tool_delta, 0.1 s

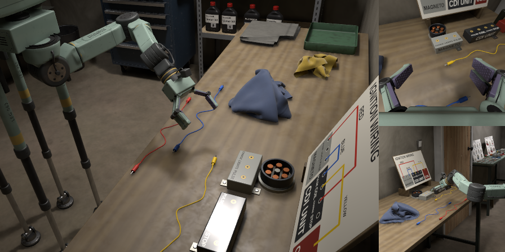R 11 590 875, 59 59 -56, -70 1 -72, 120. Base. Camera 712, -3 58 81, 100 5 0

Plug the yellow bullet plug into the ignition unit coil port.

R503505509495491510460
